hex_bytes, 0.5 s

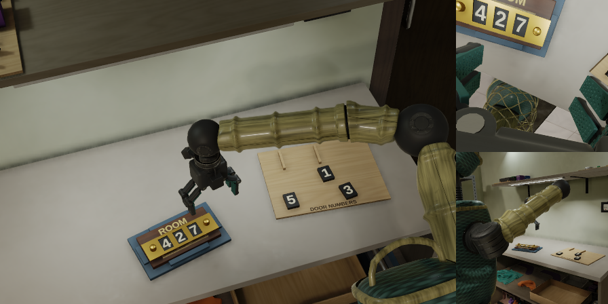R -89 1450 1088, 0 100 -1, 87 0 49, 112. Camera 2471, -2 76 65, 100 3 0

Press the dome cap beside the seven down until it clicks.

done
